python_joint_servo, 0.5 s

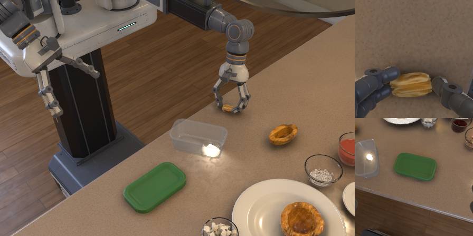R joints 28 113 29 30 -87 49, 556 -299 282, 57 26 -78, 35 -94 -6, 126, tips 0 -75 146, 12 74 147, -12 74 147. L joints 5 85 145 18 -79 10, 646 154 20, 14 -29 -95, -95 -32 -5, 40, tips 0 29 146, 12 -24 146, -12 -33 147. Torso joints 705. Camera 1299 -592 873, -57 46 -67, 66 75 -4
right.servo_j([0.482, 1.970, 0.029, 0.515, -1.523, 0.851])
right.gripper.move(0.126)
right.move_thumb(0.000, -0.075, 0.146)
right.move_index(0.012, 0.074, 0.147)
right.move_middle(-0.012, 0.074, 0.147)
left.servo_j([0.096, 1.487, 0.145, 0.309, -1.378, 0.175])
left.gripper.move(0.040)
left.move_thumb(0.000, 0.029, 0.146)
left.move_index(0.012, -0.024, 0.146)
left.move_middle(-0.012, -0.033, 0.147)
torso.move(0.705)

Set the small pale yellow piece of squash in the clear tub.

left.servo_j([0.088, 1.500, 0.146, 0.309, -1.390, 0.187])
left.gripper.move(0.023)
left.move_thumb(0.000, 0.021, 0.144)
left.move_index(0.012, -0.021, 0.145)
left.move_middle(-0.012, -0.025, 0.146)
